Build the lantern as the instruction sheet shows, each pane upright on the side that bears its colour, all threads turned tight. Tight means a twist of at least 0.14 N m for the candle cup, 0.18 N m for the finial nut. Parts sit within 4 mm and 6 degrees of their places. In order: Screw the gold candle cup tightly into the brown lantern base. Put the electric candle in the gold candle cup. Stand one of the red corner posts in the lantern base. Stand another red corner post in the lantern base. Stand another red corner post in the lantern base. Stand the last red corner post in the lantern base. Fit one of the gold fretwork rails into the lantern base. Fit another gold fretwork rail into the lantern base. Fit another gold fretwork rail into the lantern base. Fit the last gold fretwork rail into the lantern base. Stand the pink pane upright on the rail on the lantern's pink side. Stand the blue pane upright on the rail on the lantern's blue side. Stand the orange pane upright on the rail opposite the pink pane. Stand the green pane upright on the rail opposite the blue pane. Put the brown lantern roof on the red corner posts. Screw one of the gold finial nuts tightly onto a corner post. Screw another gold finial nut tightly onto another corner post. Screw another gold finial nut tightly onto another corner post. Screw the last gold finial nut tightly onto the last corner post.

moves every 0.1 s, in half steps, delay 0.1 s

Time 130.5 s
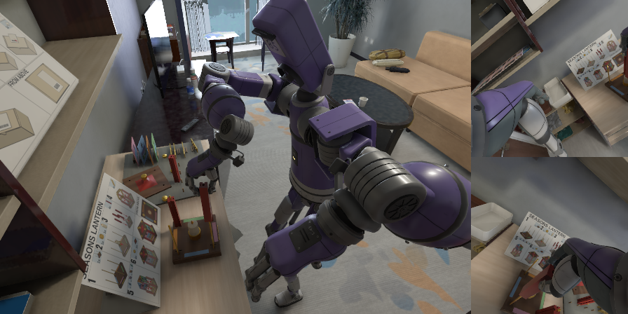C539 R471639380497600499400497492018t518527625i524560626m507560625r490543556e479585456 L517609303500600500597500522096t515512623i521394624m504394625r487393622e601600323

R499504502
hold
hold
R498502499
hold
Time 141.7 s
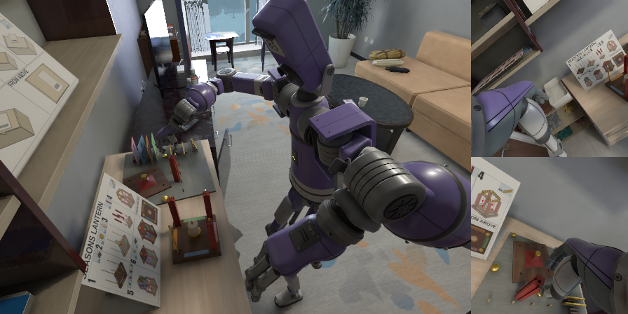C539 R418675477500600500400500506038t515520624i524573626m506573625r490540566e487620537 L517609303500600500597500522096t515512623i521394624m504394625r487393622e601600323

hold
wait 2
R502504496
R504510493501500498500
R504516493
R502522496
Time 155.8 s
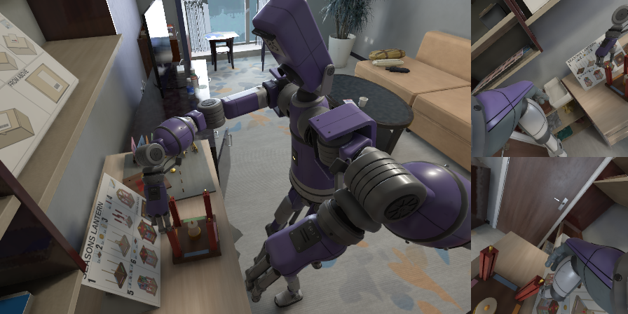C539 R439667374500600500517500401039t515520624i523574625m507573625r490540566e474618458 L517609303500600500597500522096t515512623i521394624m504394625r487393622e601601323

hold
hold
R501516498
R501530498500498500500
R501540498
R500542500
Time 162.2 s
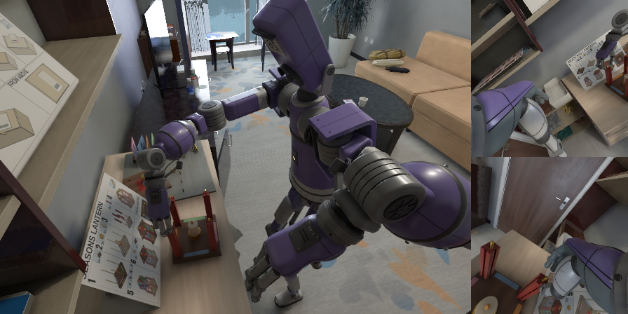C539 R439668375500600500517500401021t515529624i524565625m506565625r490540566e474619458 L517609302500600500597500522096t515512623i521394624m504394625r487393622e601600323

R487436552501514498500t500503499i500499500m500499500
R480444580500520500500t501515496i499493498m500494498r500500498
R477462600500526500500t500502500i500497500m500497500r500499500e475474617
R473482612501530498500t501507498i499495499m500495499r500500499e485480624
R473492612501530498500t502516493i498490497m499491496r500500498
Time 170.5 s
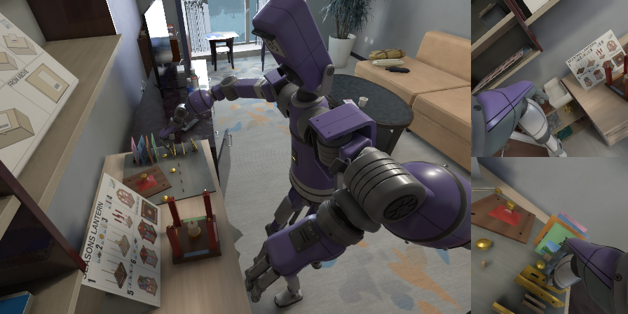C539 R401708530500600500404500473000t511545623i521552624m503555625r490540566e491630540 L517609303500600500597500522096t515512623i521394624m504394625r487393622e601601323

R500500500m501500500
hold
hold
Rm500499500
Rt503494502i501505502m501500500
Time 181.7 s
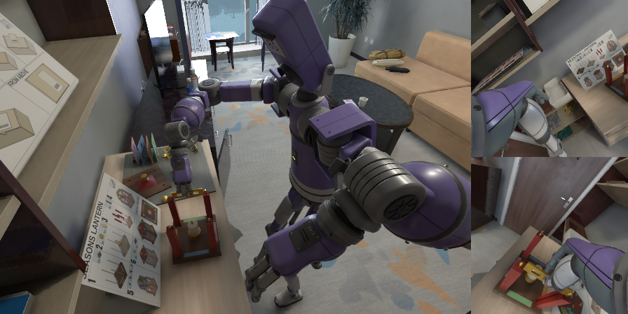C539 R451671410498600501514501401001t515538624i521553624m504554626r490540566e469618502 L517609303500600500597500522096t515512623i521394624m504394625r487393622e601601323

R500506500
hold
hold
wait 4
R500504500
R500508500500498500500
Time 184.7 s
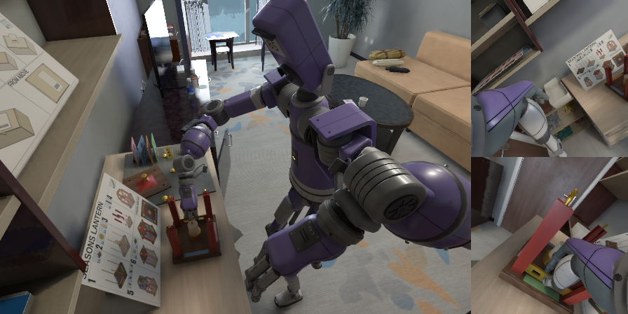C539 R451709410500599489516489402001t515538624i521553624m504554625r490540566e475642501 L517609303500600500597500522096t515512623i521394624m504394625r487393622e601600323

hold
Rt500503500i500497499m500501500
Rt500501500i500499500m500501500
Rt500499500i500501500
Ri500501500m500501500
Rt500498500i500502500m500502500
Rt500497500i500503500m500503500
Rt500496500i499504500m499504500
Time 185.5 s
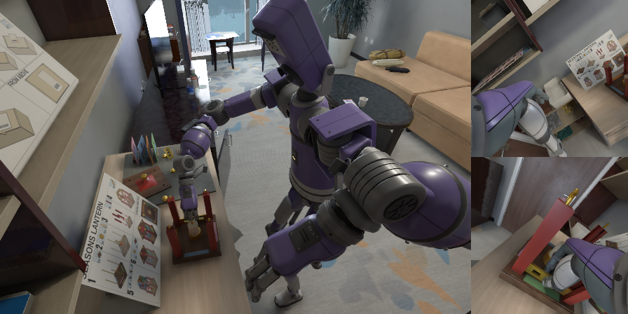C539 R451710410500599489516490402005t514536625i521555624m504556626r490540566e475642501 L517609303500600500597500522096t515512623i521394624m504394625r487393622e601600323

Ri501504501m501504500
Ri502503501m502503500
Ri502502501m502502500
Ri502502500
Rm501501500
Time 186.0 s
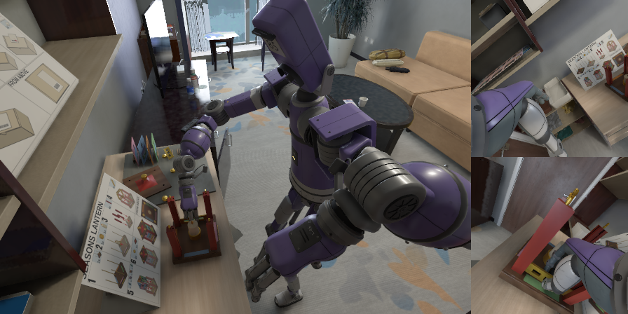C539 R451710410500599489516490402013t514533625i523560625m505561625r490540566e475642501 L517609303500600500597500522096t515512623i521394624m504394625r487393622e601600323

R500498500
hold
hold
hold
R500484500
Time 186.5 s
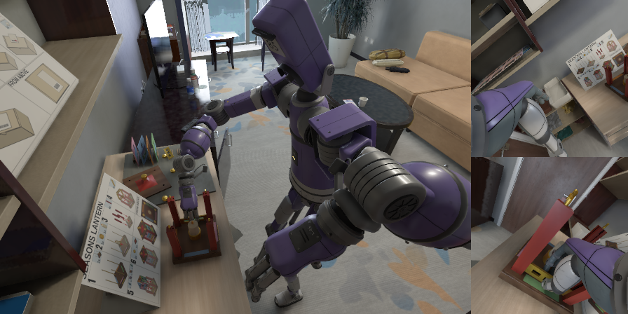C539 R451709410500599489516490402014t514533625i524561625m506561625r490540566e475642501 L517609303500600500597500522096t515512623i521394624m504394625r487393622e601600323

R500466504
R497442519500506500500
R495430536500510500500
R491432563503516499500e503448569
R489450584503522499500e516452584
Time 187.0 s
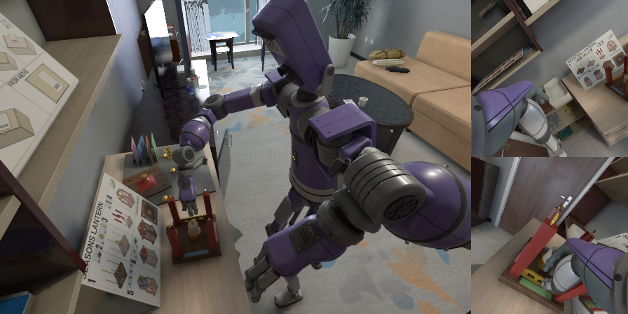C539 R450697415499599489511490401014t514533625i524561625m506562626r490540566e475633511 L517609303500600500597500522096t515512623i521394624m504394625r487393622e601600323

R488470599503528499500e528464590
R487486606503530499500e540474590
R486496609503530499500e547480584
R486500605501528498500e549484576
R486504607504530497500e552484571
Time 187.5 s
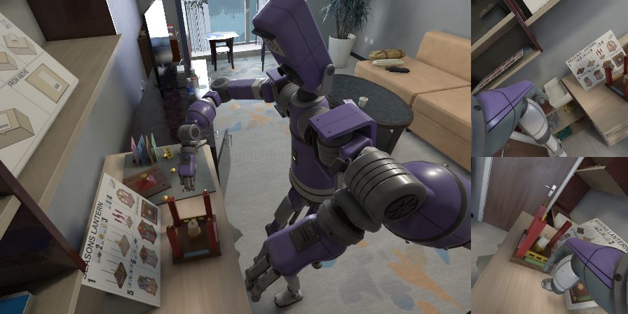C539 R446691442497600492485492401014t514533625i524561625m506562626r490540566e485626534 L517609303500600500597500522096t515512623i521394624m504394625r487393622e601600323

R486504605504528497500e553484564
R484502608503530499500e556482562
R486504607503530499500e557484556
R486502607503530499500e556482548
R486502609503530499500
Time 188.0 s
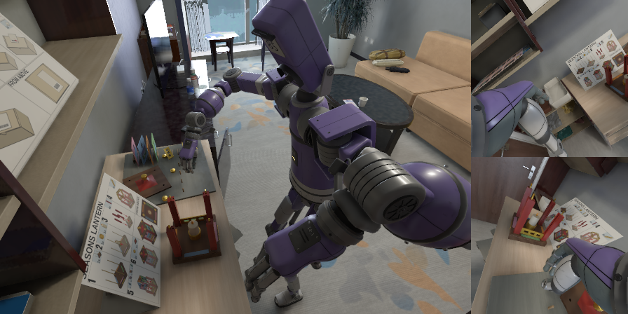C539 R443692470497600495459494409014t514533625i524561625m506562626r490540566e500621549 L517609303500600500597500522096t515512623i521394624m504394625r487393622e601601323

R486504609503530499500
R485502606503528499500
R486502605502528496500
R484502608502530496500
R484502608503530499500
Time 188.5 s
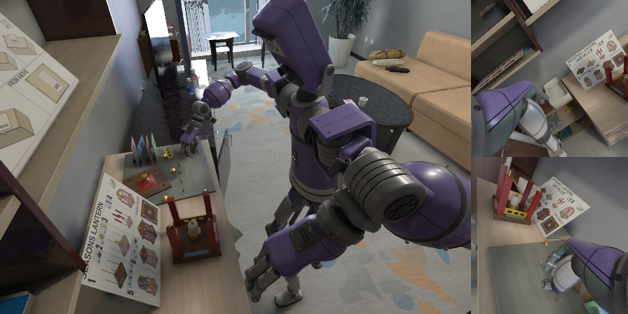C539 R439692499498600497436496423014t514533625i524561625m506562626r490540566e513618558 L517609303500600500597500522096t515512623i521394624m504394625r487393622e601601323

R485504606503528499500
R485504606501530498500
R484506608501530498500
R486514605503528499500
R486528600504528497500
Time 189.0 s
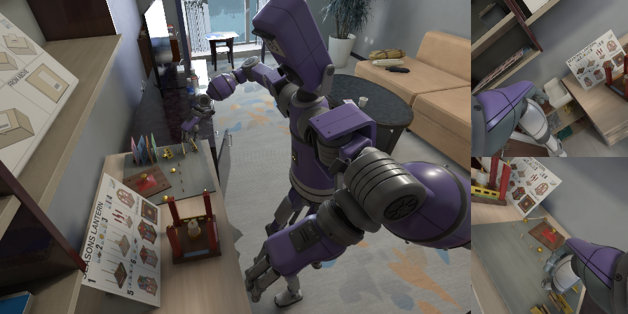C539 R435693527498600499418498443014t514533625i524561625m506562626r490540566e519616561 L517609303500600500597500522096t515512623i521394624m504394625r487393622e601601323

R488546586502524496500
R491558563501518498500
R495554538
R497538514502504501500
R499522502
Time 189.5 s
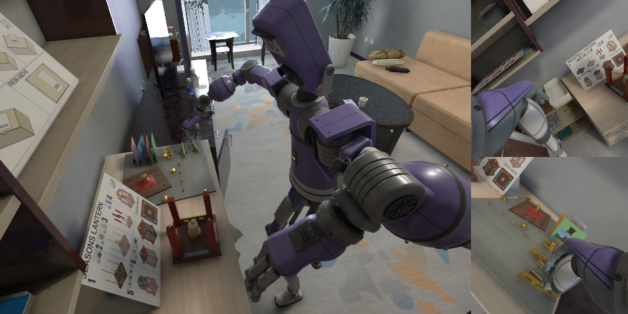C539 R433705544500600500410500456014t514533625i524561625m506562626r490540566e516619559 L517609303500600500597500522096t515512623i521394624m504394625r487393622e601601323

R501508498
hold
hold
hold
R500504496
R502510492
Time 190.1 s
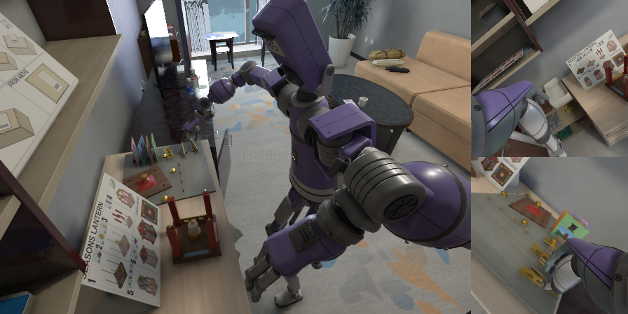C539 R433707544500600500410500457014t514533625i524561625m506562626r490540566e516620559 L517609303500600500597500522096t515512623i521394624m504394625r487393622e601601323

R501520494
R501526498
R500528500
R500528500e486508493
R500518500
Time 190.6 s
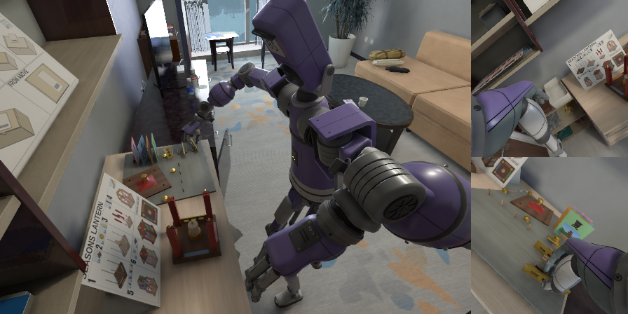C539 R433714543500600500410500457014t514533625i524561625m506562626r490540566e513622557 L517609303500600500597500522096t515512623i521394624m504394625r487393622e601601323

hold
hold
hold
Rt501505500i499498500m499497500
hold
Rt501506499i499498500
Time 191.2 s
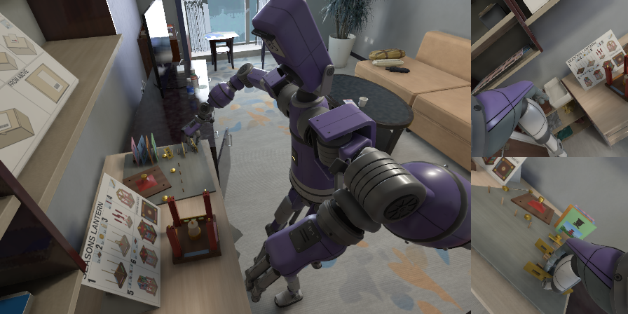C539 R433714543500600500410500457009t515536625i523560625m506560626r490540566e513622557 L517609303500600500597500522096t515512623i521394624m504394625r487393622e601601323

Rt501506499i499498500m499497500
Ri499497500
Rm499497500
Ri499496499m499497500
Rt500502499i499495498
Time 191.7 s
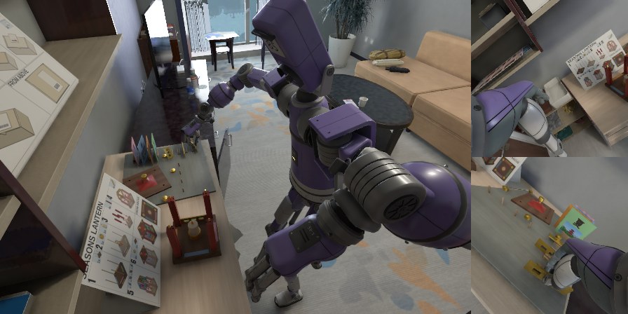C539 R433714543500600500410500457002t516540624i522557625m504557626r490540566e513622557 L517609303500600500597500522096t515512623i521394624m504394625r487393622e601601323

Rt500504499i499495498m499497500
Rt500505498i499495498m500496499
Rt500507498m500495498
Rt500508497m501496498
R500498500t500509497m501498498
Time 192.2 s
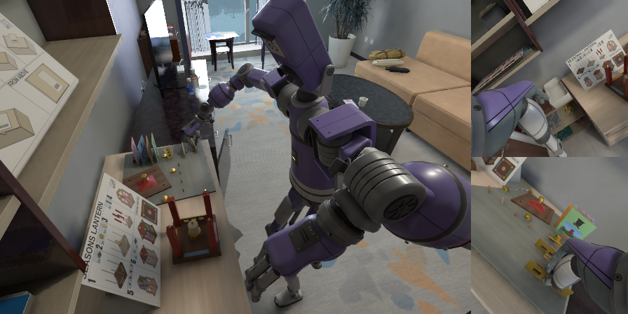C539 R433714543500600500410500457000t515540624i521555624m503554626r490540566e513622557 L517609303500600500597500522096t515512623i521394624m504394625r487393622e601601323

R500486500
R500474500
R500470500
R500472500498500499500
R500484500
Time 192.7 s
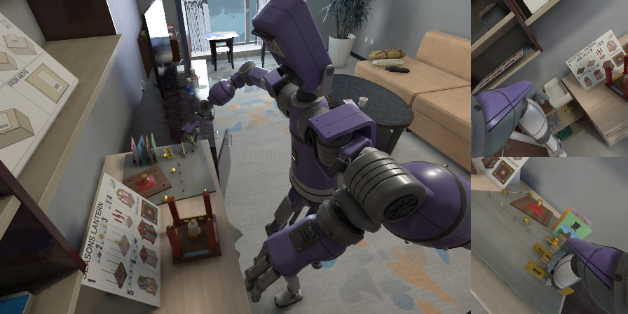C539 R433709543500600500410500457000t515540624i521556624m504555626r490540566e515620558 L517609303500600500597500522096t515512623i521394624m504394625r487393622e601601323

hold
hold
hold
R500484500
R500462500
R500434500
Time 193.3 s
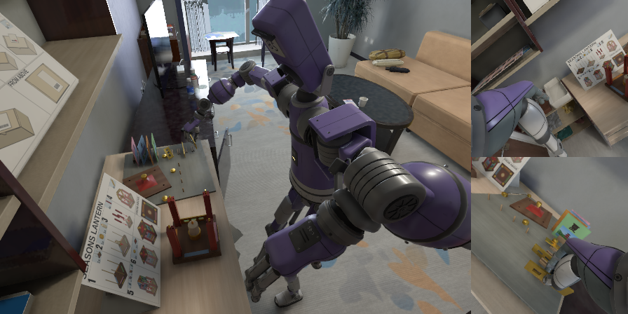C539 R433706543500600500410500457000t515540624i521556624m504555626r490540566e517618559 L517609303500600500597500522096t515512623i521394624m504394625r487393622e601601323

R500414500
R500400500
R500394500
R500392500
R500390500
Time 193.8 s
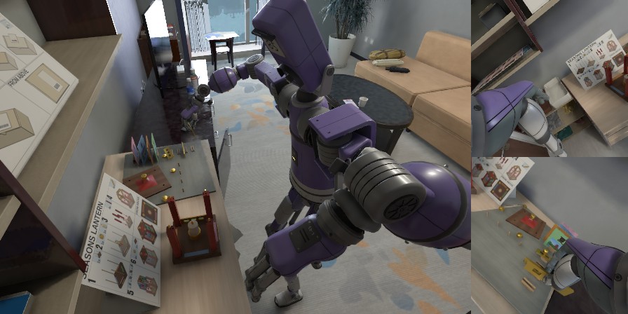C539 R433682543500600500410500457000t515540624i521556624m504555626r490540566e525612562 L517609303500600500597500522096t515512623i521394624m504394625r487393622e601601323

R500388496
R499390488
R500398473500502500500
R501408453
R502428429500502500500
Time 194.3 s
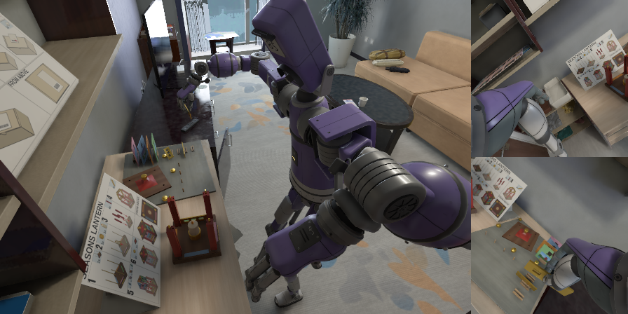C539 R433653539500600500409500458000t515540624i521556624m504555626r490540566e526610563 L517609303500600500597500522096t515512623i521394624m504394625r487393622e601601323

R501446409500504500500
R500470397497504501500
R502486394497504501500
R503496392500504500500
R503498387500504500500e447500480
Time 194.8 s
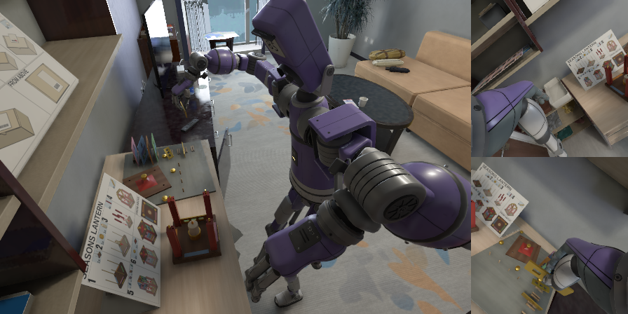C539 R434643514499600499408499461000t515540624i521556624m504555626r490540566e518611560 L517609303500600500597500522096t515512623i521394624m504394625r487393622e601601323

R502500389497504501500e448496478
R504500390497504501500e441498470
R505502388499504502500e432502461
R503498392499504502500
R503502387497504501500
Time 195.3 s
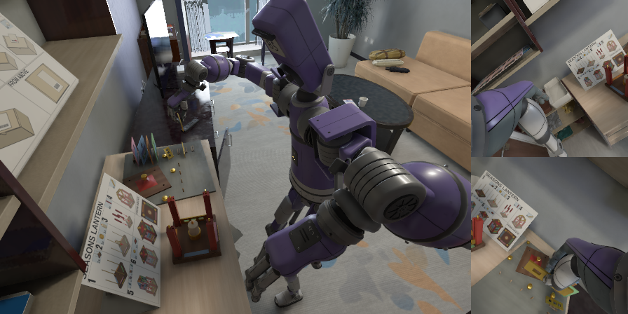C539 R434643485498600499407498464000t515540624i521556624m504555626r490540566e501610551 L517608303500600500597500522096t515512623i521394624m504394625r487393622e601600323

R502500389497506501500
R503500392
R503500392500504500500e429492424
R504500390500506500500
R503500392499506502500
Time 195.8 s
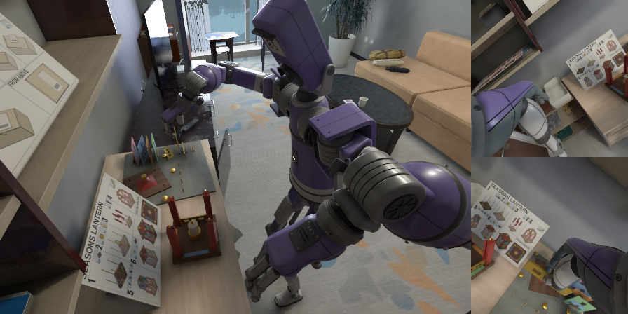C539 R435643456498600498405497469000t515540624i521556624m504555626r490540566e482610533 L517609303500600500597500522096t515512623i521394624m504394625r487393622e601601323

R504500390499504502500
R505500388499504502500
R503500387499504502500e458488396
R502500389499504502500
R504500390499504502500
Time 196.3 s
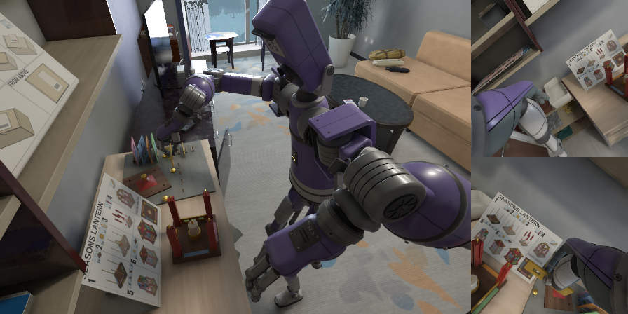C539 R436643426497600498404496473000t515540624i521556624m504555626r490540566e470608506 L517609303500600500597500522096t515512623i521394624m504394625r487393622e601601323

R503504392499504502500
R503514392499504502500
R503528396499504502500e500506397
R503552410499504502500e505516411
R502572425
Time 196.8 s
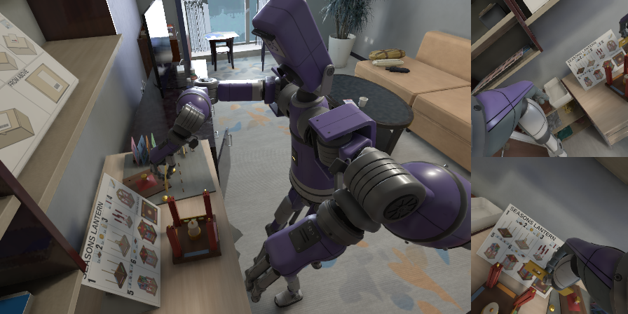C539 R437647398496600498403495477000t515540624i521556624m504555626r490540566e468609479 L517609303500600500597500522096t515512623i521394624m504394625r487393622e601600323

R502588452499502502500
R500586473
R501570489
R499546497
R500522500
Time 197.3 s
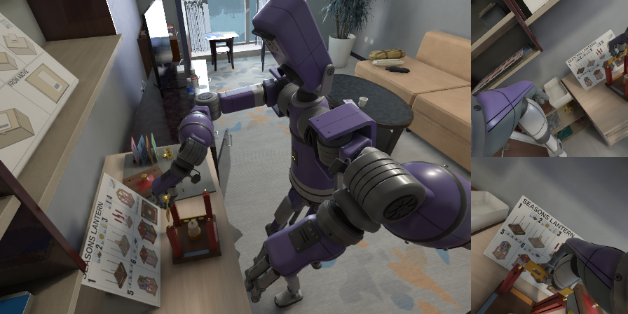C539 R437667389495600498403494478000t515540624i521556624m504555626r490540566e470620471 L517609303500600500597500522096t515512623i521394624m504394625r487393622e601601323

hold
hold
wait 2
R499502502500502500500
R501506503
R501506503
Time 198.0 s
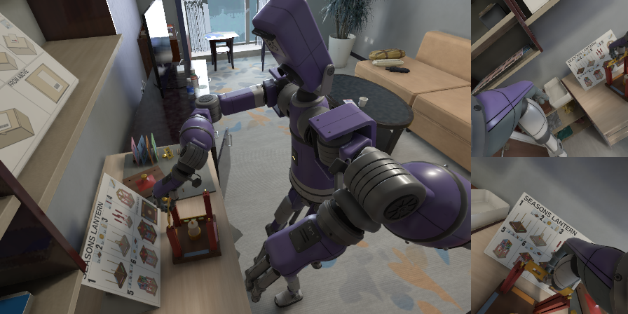C539 R437669389495600498402494479000t515540624i521556624m504555626r490540566e470621472 L517609303500600500597500522096t515512623i521394624m504394625r487393622e601600323

R502504501
R500502500
hold
hold
hold
hold
